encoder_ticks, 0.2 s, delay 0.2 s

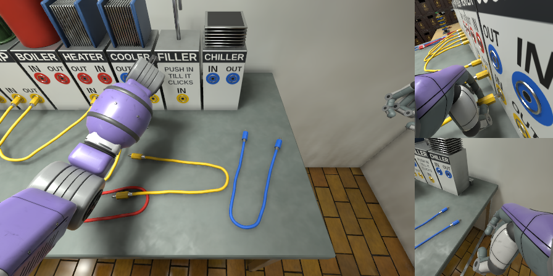R joints 91 89 -72 94 116 -65 -1, 422 -400 191, -26 42 -87, 96 17 -20, 16, tips 17 25 106, 17 69 108, 6 43 75, -10 40 66. L joints 63 12 -28 71 -15 -99 107, 626 247 42, 33 -1 -94, -4 -100 0, 3, tips 18 -34 106, 18 -59 108, 7 -46 62, -10 -43 56. Torso joints 469. Base. Head 0 52. Camera 143 0 500, 62 0 -79, 0 -100 0
3089,3066,1230,3115,3372,1314,2041,16,17,25,106,17,69,108,6,43,75,-10,40,66,2762,2179,1733,2861,1883,924,3269,3,18,-34,106,18,-59,108,7,-46,62,-10,-43,56,469,0,0,2048,2048,2639

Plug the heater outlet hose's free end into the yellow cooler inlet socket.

3089,3064,1230,3114,3372,1313,2041,16,17,25,106,17,69,108,6,43,74,-10,40,66,2775,2173,1734,2835,1882,936,3269,0,22,-60,89,25,-33,88,7,-46,62,-10,-43,56,469,0,0,2048,2050,2639
